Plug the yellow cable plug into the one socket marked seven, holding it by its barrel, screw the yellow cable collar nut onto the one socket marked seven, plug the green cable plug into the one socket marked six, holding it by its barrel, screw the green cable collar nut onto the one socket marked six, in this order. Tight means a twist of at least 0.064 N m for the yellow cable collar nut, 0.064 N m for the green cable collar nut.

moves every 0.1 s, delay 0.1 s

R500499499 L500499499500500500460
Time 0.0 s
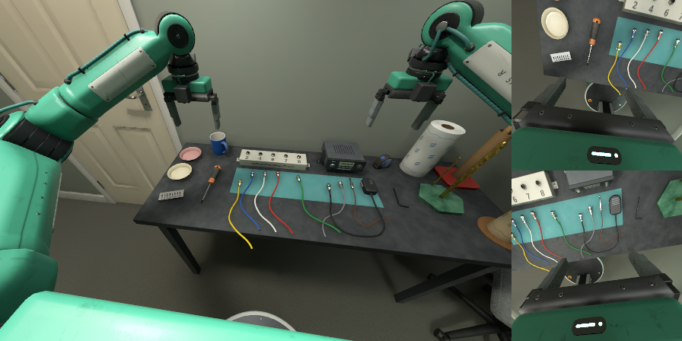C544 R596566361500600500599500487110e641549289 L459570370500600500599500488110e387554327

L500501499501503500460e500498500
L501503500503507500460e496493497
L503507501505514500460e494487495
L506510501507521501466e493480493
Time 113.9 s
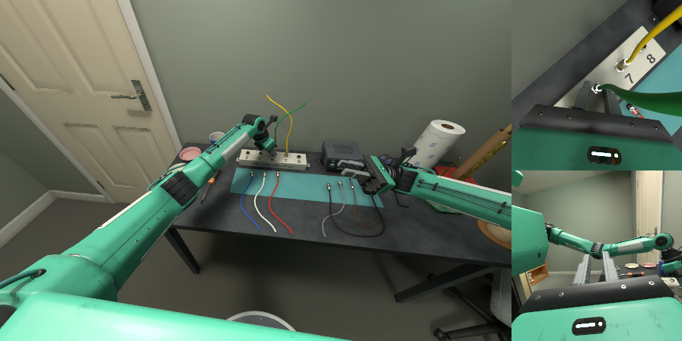C544 R561585341404472496497494600022e655568266 L523638422540587529559500420025e445602333

L498499499500445499500
L499499500500446500500
L498499500499446500500
L498498499500450500500
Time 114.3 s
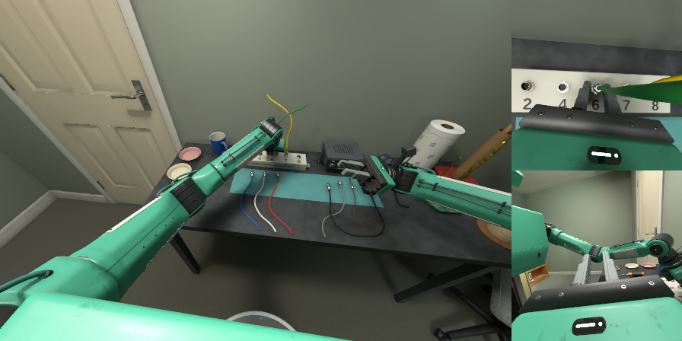C544 R561585341404472496497494600022e655568266 L523638422508587549599500485025e453605331

L498499498500456500500
L498499498500471500500
hold
L497499498500497500500
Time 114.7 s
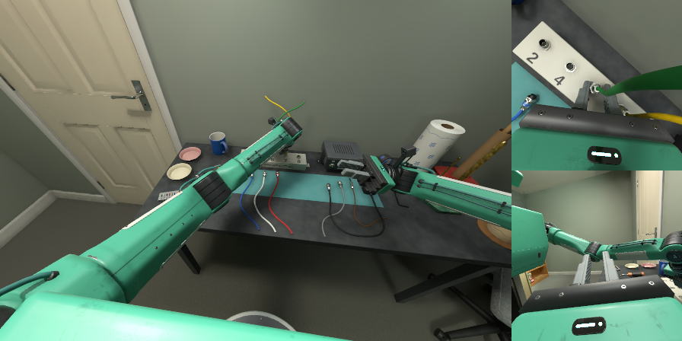C544 R561585341404472496497494600022e654568266 L522638422477586545589499546025e470597330

hold
hold
hold
hold
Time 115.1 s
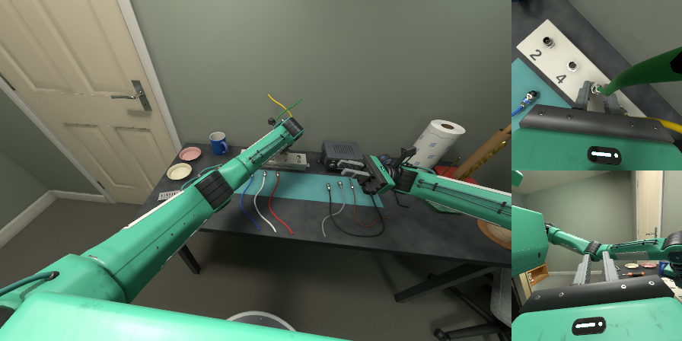C544 R561585341404472496497494600022e655568266 L522638422477586545589499547025e471597330

L499499499500508500490
L500499499500517500500
L499500500500529500500
L500499500500540500496
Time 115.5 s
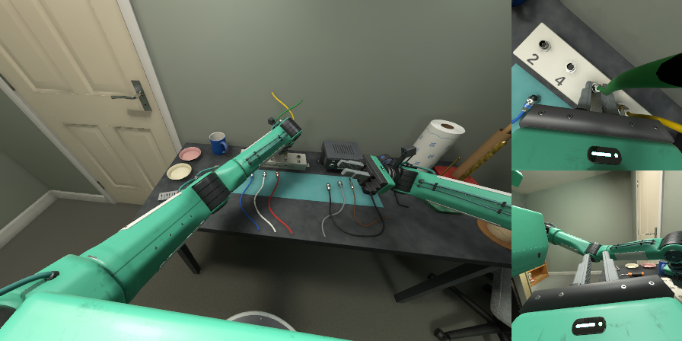C544 R561585341404472496497494600022e655568266 L522638422485587548595500531017e463602330

L500499500500545500500
L500499500500546500500e465505503
L500499500501546501500
L500499499501546501500
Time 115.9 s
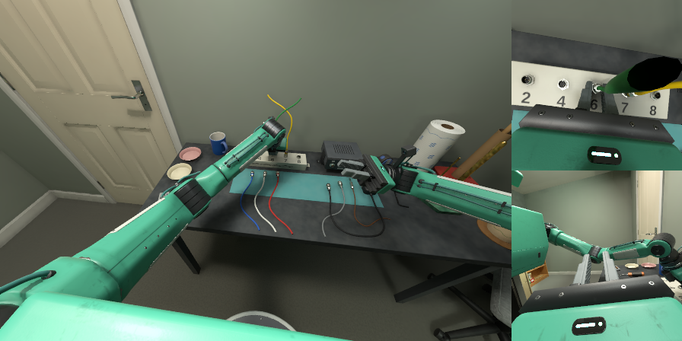C544 R561585341404472496497494600022e655568266 L523638422517587547594499467017e448606331

L500499499501546501500
L500499499501546500500
L500499499501545500500
L499499498501544501500
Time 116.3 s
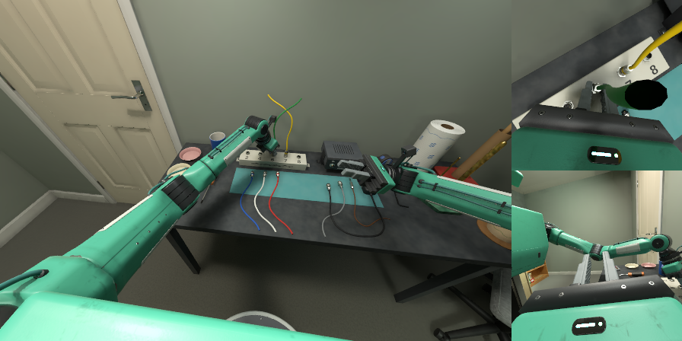C544 R561585341404472496497494600022e655568266 L523638422541587530560499420017e445603332

L499499498501540501500
L499499499501533500500
R499499499 L499499499501519500500
hold
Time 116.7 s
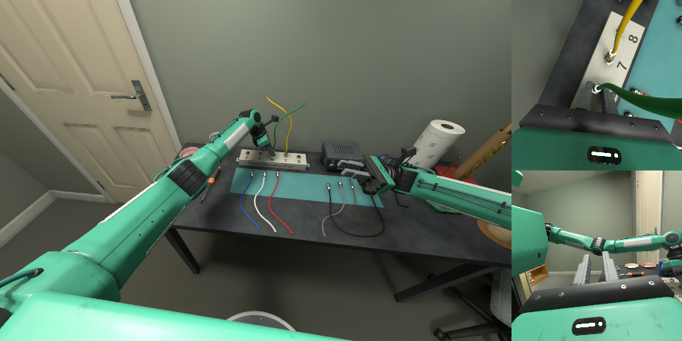C544 R561585341404472496497494600022e655568266 L524638421550586502506499400017e454591336

hold
hold
hold
hold
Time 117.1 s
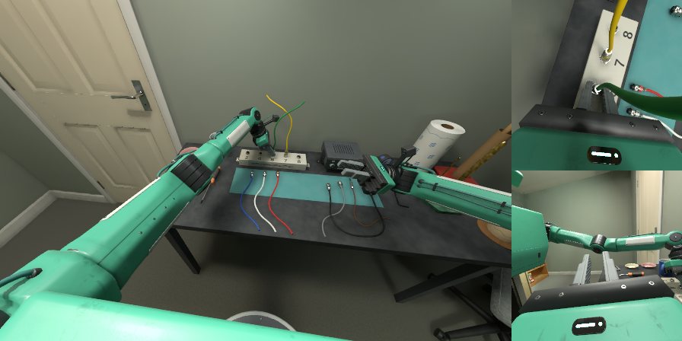C544 R561585341404472496497494600022e655568266 L524638421550587500500500400017e456588337

L498499499500491500510
L499499499500480500508
L498499500500467500500
L498498500500456500500
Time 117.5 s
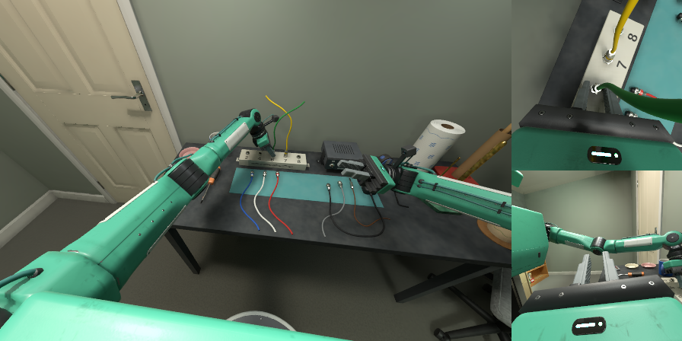C544 R561585341404472496497494600022e655568266 L523638421549587507514500401025e452593336

L498498500500451499500
L499498500500448499500
L499499500500447499500
L499500499500446500500
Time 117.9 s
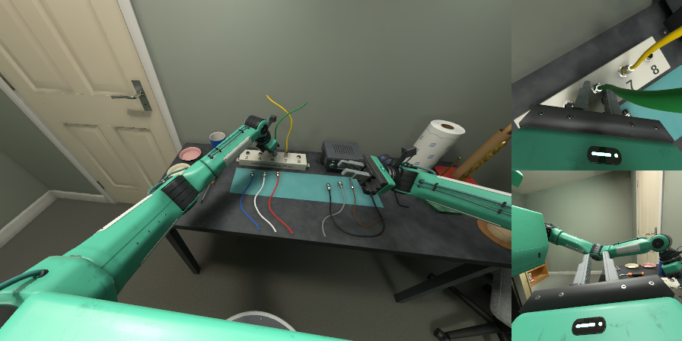C544 R561585341404472496497494600022e655568266 L523638422530587540580500439025e446605331

L499500500500445500500
L499499499500445500500
L498499499500450500500
L498499498499457500500
